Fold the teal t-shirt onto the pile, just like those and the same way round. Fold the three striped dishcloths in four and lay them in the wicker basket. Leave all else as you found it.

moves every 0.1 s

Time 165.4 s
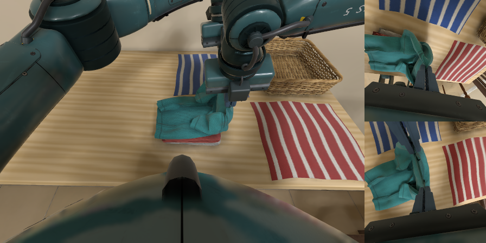C551 R526570323515595527599486495002e591502298 L528569346514595473599487502004e465523312 E500552

L501501500
R500500499
hold
hold
R497500500500500499500 L497500500500500499500
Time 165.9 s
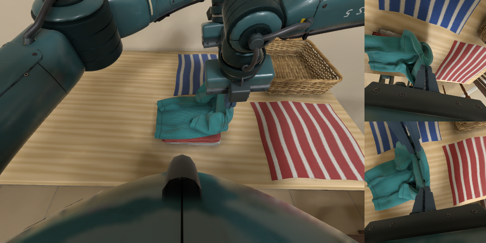C551 R526570322514595527599487495002e592502298 L528569346513595473599487502004e465523312 E500552

R494500500500500498500 L493500500500499498500
R489501499500501497500 L489501500500499497500
R485501498500501496500 L486501499500499496500
R482501498500501495500 L483502499500498495500
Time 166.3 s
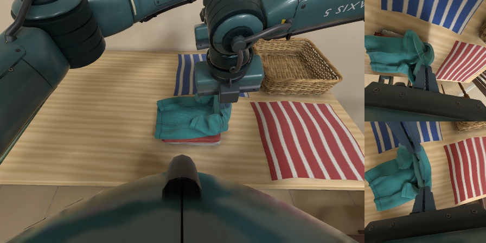C551 R522571322519595527598482494002e585501301 L524569346518595473598482503004e456524314 E500552

R481502499500502495500e469493509 L481502499500498494500e463501505
R480503499500502495500 L480502499500498493500
R481503498500501494500 L480502499499498494500
R481503498500501494500 L481503499499498494500
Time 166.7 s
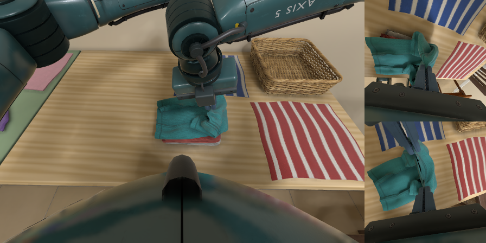C551 R514572322527593526596475491002e572499305 L516570345527592473596474506004e441525316 E500552

R481503498500502494500 L481504499500498494500
R481503498500502495500 L481504499500498493500
R481504498500501495500 L481504499500498493500
R481505498500501495500 L481505499499498493500
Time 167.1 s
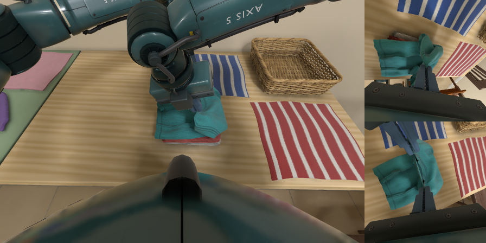C551 R506573321535590526594467489002e558500308 L508572345537589474593464509004e428529315 E500552

R481505498500502495500 L481505499499498493500
R481505498501502495500 L480506499499498493500
R481506499501501495500 L481506499500498493500
R482507499501501495500 L482507499500498493500
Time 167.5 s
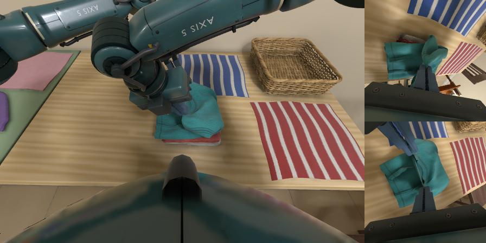C551 R498576321542587526591460487002e545502308 L500574344546585474589455512004e416533312 E500552

R483508499500502495500 L483508500499498493500
R484509498501502495500 L484510500499498493500
R485511499501501495500 L485511499499498493500
R486512499501501496500 L487511499499498494500
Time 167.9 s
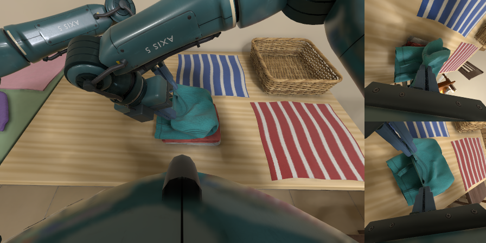C551 R491580320550583525587453484002e534506307 L493578344555579474583447515004e407539308 E500552

R489511499501501497500 L489511500499498495500
R492509500501501497500 L493509500500498496500
R494506500 L495507500500499497500
L497504500
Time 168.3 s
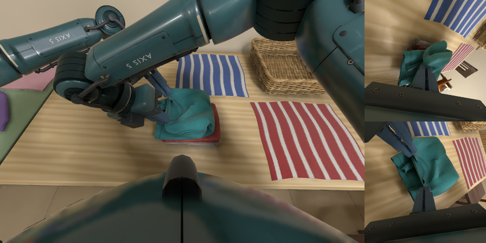C551 R487583320553581526585450482002e527510306 L490582344561575475580442518004e402543306 E500552

hold
R500501500
hold
hold
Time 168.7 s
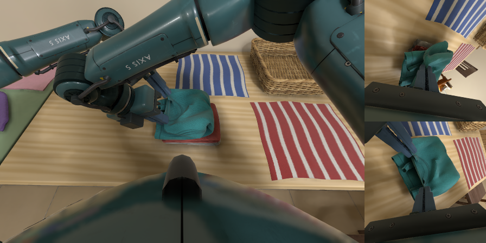C551 R487584320553581526585450482002e527510306 L489583344561575474579442518004e402543306 E500552

hold
R504496499 L504496500e502495502
R508492499 L508492500500500501500e505492504
R513487499500500502500 L513487500500500502500e510490507
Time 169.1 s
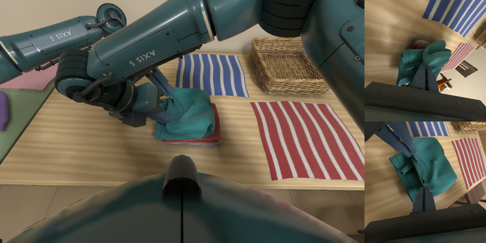C551 R489581320553581526585450483002e529509307 L491580344560576474580443518004e403541306 E500552

R516483499 L516483500500501503500
R520478499499499503500e526479500 L519478500500501504500
R521475499499499503500 L521474500500501505500
R520472499500499503500 L520472500501502505500
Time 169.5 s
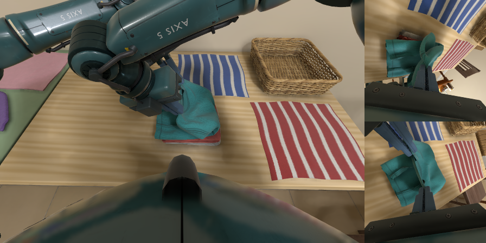C551 R497572320549583526587454484002e540501307 L500571343554580473584448516004e411535310 E500552

R517471499500499503500 L516472500501502505500
R513470499500499503500e523480492 L511471500500501505500
R509470500499499503500e516474486 L508470499500501505500
R505469500499499503500e513476485 L504469500500501504500
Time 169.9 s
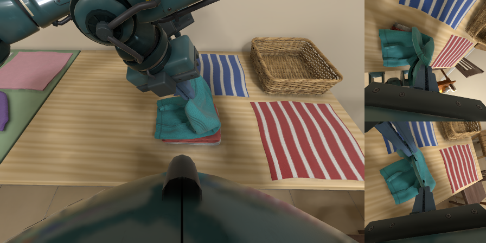C551 R502559319544586527590458486002e550492303 L504558343548583472588455514004e419527313 E500552

R502468500500500503500 L501467500500501503500
R500467499500499503500 L500467500500501502500
R500466500500499504500 L500466500500501502500
R500466500500499504500e509480484 L500465500
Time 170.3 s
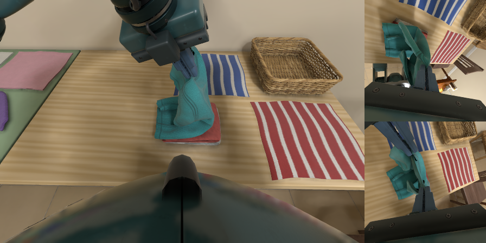C551 R503545319539588528592463487002e555485298 L504544343544585471590458513004e423518313 E500552

R501466500500499503500e507477481 L499466501500500502500
R499466499500499503500e506483485 L499467500
R498468500e503485485 L499468500500500499500
R496469500500500501500e496483482 L496470500500500497500
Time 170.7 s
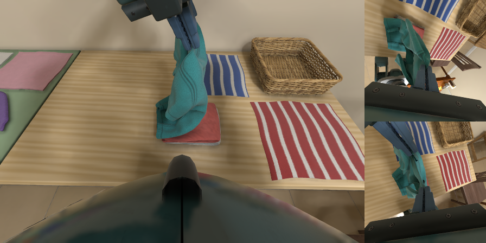C551 R502531319535589528594467488002e557477291 L504530343544585471590458513004e427511312 E500552

R491470499e491485483 L491470500501499496500
R486470498e484485482 L486470499501498495500
R483471499e480487483 L483471499500498495500
R479472498500500500500e477492487 L479473498500498495500
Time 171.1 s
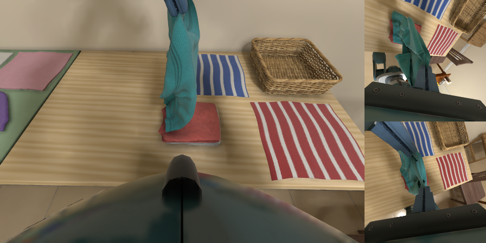C551 R497520319535589529594467488002e551471284 L499519343550582473587452515004e424507310 E500552

R477474498e475497491 L477474499500498495500
R478477498 L477477498500499495500
R481481498 L480481498500499496500
R485486498 L484487499500499497500
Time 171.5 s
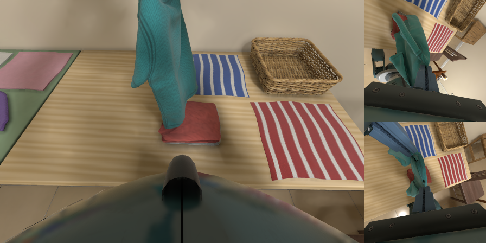C551 R487509318535589528594467488002e540470281 L488508342556578474583446517004e417505307 E500552

R489491499 L489491499
R494495500 L494495500500500499500
hold
hold
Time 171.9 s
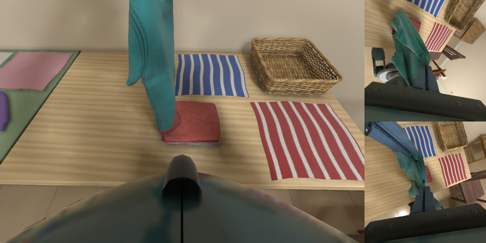C551 R485508318535589528594467488002e537471280 L486506342557578474582445517004e416504307 E500552

hold
hold
hold
hold
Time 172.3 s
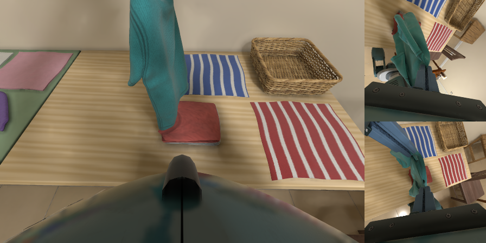C551 R485508318535589529594467488002e537471280 L486506342557578474582445517004e416505307 E500552

hold
hold
hold
hold
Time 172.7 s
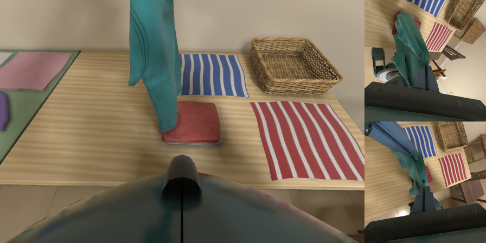C551 R485508318535589529594467488002e537471280 L486506342557578474582445517004e416505307 E500552

hold
hold
hold
hold
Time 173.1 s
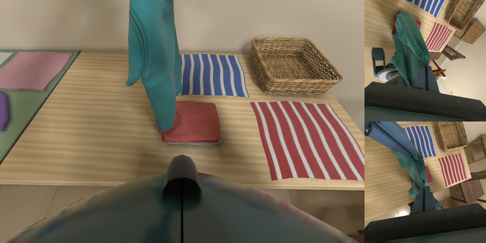C551 R485508318535589529594467488002e537471280 L486506342557578474582445517004e416505307 E500552

hold
hold
hold
hold
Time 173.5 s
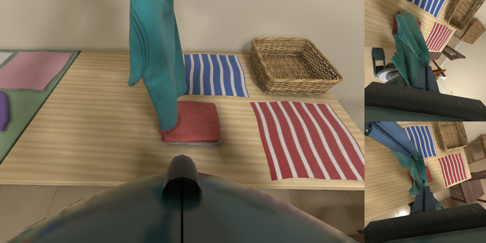C551 R485508318535589529594467488002e537471280 L486506342557578474582445517004e416505307 E500552

hold
hold
hold
hold
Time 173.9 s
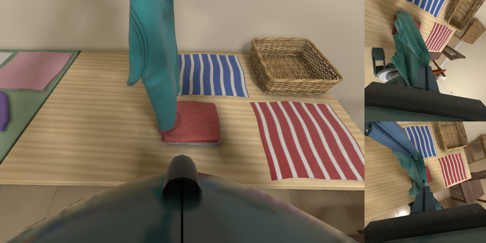C551 R485508318535589529594467488002e537471280 L486506342557578474582445517004e416505307 E500552

hold
hold
hold
hold
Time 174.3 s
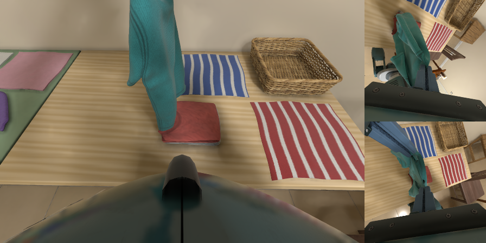C551 R485508318535589529594467488002e537471280 L486506342557578474582445517004e416505307 E500552

hold
hold
hold
hold
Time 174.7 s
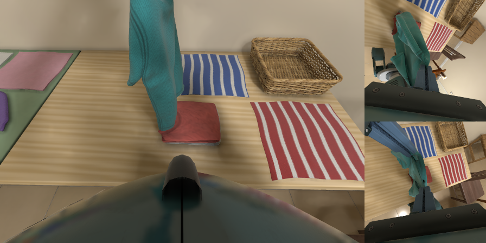C551 R485508318535589529594467488002e537471280 L486506342557578474582445517004e416505307 E500552

hold
hold
hold
hold
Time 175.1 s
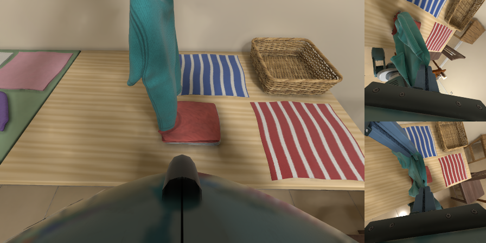C551 R485508318535589529594467488002e537471280 L486506342557578474582445517004e416505307 E500552

hold
hold
hold
hold
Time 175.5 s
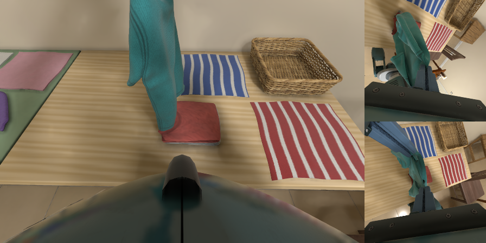C551 R485508318535589529594467488002e537471280 L486506342557578474582445517004e416505307 E500552

hold
hold
hold
hold
B500502500
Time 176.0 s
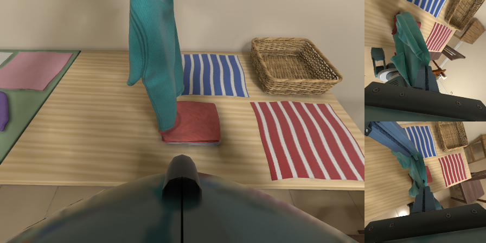C551 R485508318535589529594467488002e537471280 L486506342557578474582445517004e416505307 E500552

B500506500
B500511500
L499500500 B499516500
B499520499
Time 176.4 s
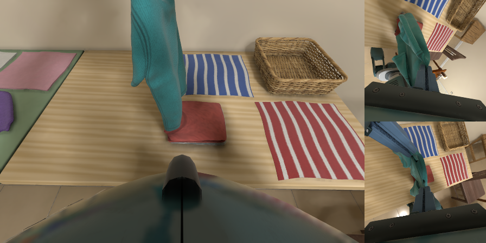C551 R485508318535589529594467488002e538471280 L486507342557578474582445517004e417504307 E500552

B499524499
B499528499
B499531500
R499500499 B499533499
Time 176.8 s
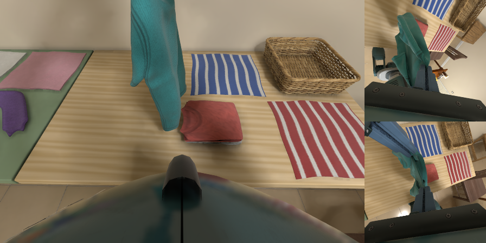C551 R485508318535589529594467488002e539471280 L486506342557578474582445517004e418505307 E500552

B499535499
B498536499
B498538499
B499539499
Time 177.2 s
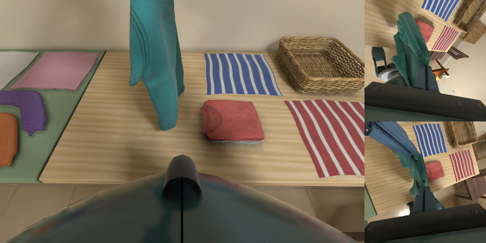C551 R485508318535589529594467488002e539471280 L486506342557578474582445517004e418505307 E500552

B499539499
B499537500
B498536499
B498535499
